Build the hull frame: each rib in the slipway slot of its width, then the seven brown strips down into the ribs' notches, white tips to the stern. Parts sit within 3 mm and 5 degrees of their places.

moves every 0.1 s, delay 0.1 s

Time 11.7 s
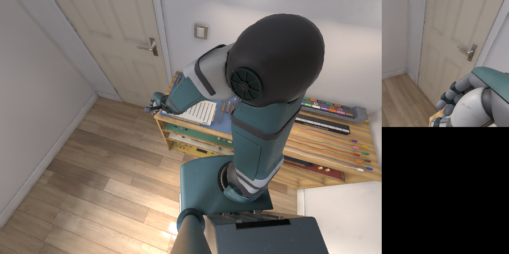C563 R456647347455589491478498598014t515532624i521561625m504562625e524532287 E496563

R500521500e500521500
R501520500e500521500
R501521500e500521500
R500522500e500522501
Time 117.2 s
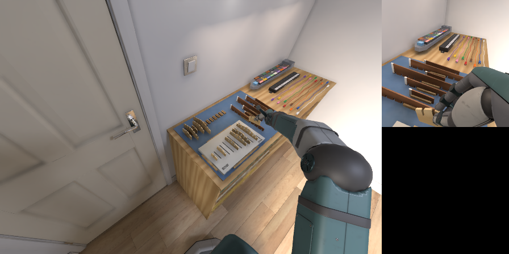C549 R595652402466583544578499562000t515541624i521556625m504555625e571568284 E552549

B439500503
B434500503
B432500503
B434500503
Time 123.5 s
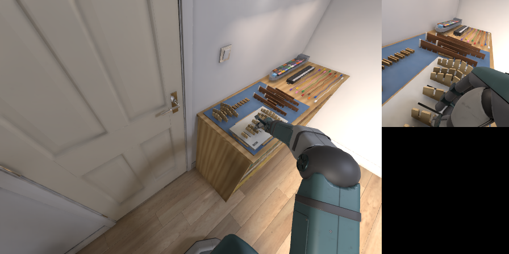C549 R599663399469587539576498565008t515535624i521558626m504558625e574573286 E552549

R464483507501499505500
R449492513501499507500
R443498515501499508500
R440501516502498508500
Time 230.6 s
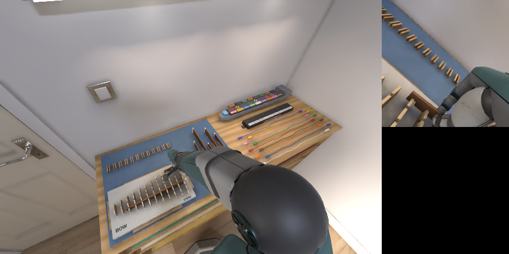C549 R480669336497600498454500589000t515538624i516553626m506543569e526550262 E552549

R499506499m500500497
R499507500m500500497
R500507500500500500500i501492497m500501498
hold
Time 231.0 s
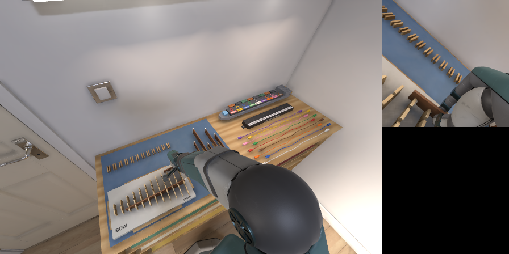C549 R480670336497600498454500589000t515538624i516553626m506543566e526550263 E552549

hold
hold
R498502499
R497502498
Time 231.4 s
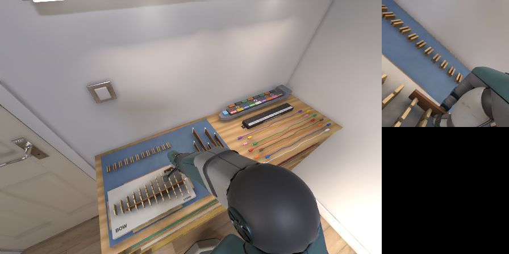C549 R480671336497600498454500589000t515538624i516552625m506544565e526551264 E552549

hold
R498503499
R499503500500500500500
R500503500
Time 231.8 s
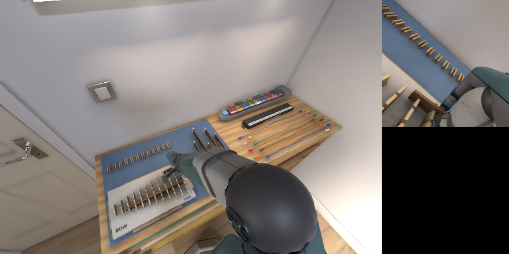C549 R479672335497600498454500589000t515538624i516552625m506544565e525551264 E552549

hold
R501501500
hold
R500501500
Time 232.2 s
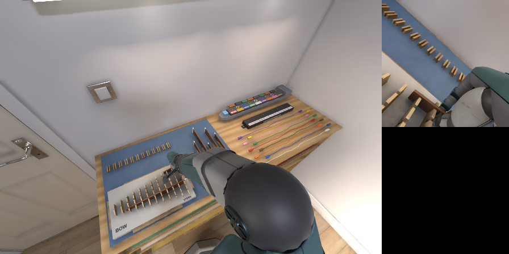C549 R479672335497600498454500589000t515538624i516552625m506544565e525551264 E552549

hold
hold
R500499499t501505499i501495499m500500499
R500498499t500502500i500498500
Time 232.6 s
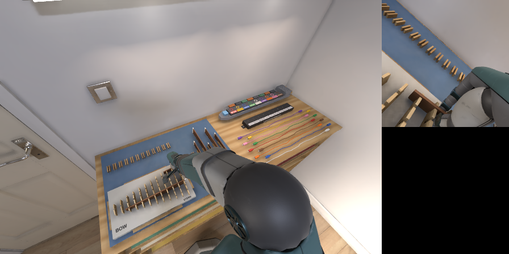C549 R479673335497600498454500589000t515538624i516552626m506544565e525552264 E552549

R500498500t500499500i500501500m500500501
R500498500t500497500i499504500m500500501
R500495500t500495499i499506499
R500491499t500495499i498514500m500499504
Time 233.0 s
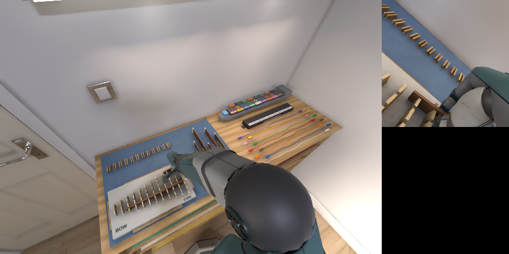C549 R479671335497600498454500589000t515535625i516554626m506544566e525551263 E552549

R500482499t500497500i498511500m500500506
R501474500500499499500t500499500i499504499m500500505
R503468503500496496500t500501500m500500504
R507469506499492492500i500497499m500500503
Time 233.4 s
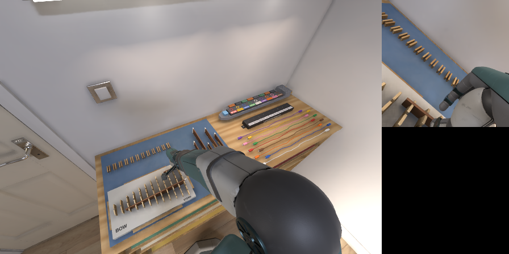C549 R479662335499600498452501588006t515532624i515562625m506544572e528547259 E552549

R511479509498487487500i500499500
R514491511497483484500
R516499513496480483500m500500501
R517501514495479483500
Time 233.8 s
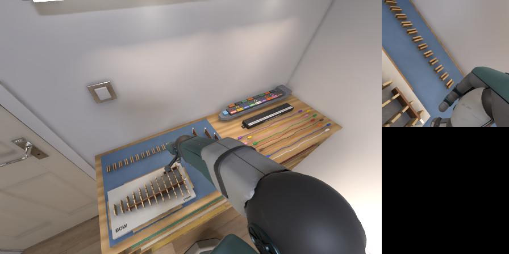C549 R485656339520598497436516575005t515533624i515561625m506544574e529547260 E552549

R517501513494478484500
R517501513493477485500
R517501513492476486500
R517501513492476487500
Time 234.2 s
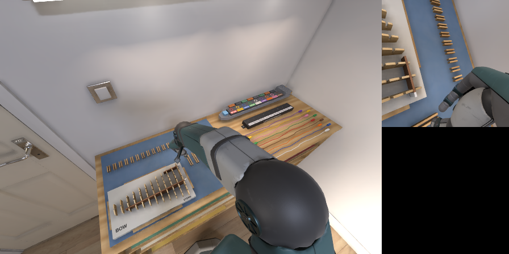C549 R493657345542591499421538549005t515532624i515561625m506544574e528552267 E552549

R518502512491476488500
R518502512491475489500
R518501512490475491500
R518501512490475492500
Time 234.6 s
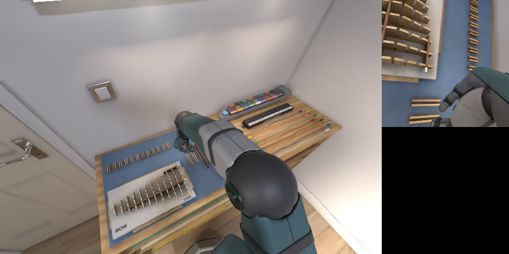C549 R500657350556583505417555514005t515532624i515561625m506544574e528559274 E552549

R519501511491475494500
R519501511491475495500
R518502511491477496500
R517505511492479498500
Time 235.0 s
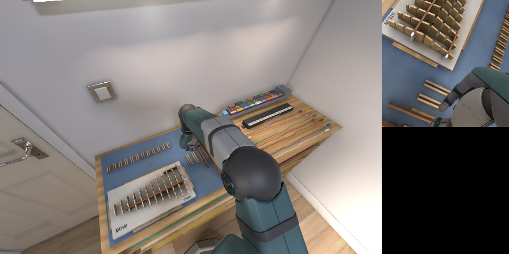C549 R507657355559580514422560482005t515532624i515561625m506544574e528564279 E552549

R514510509494482499500
R511514506495486500500
R506515503497492500500
R502513501
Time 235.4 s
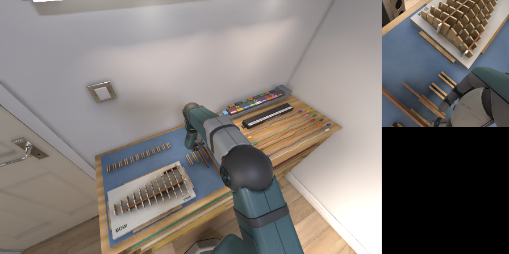C549 R513663359556580520431559458005t515532624i515561625m506544574e529571285 E552549

R500507500
hold
hold
R500504500
R501510500
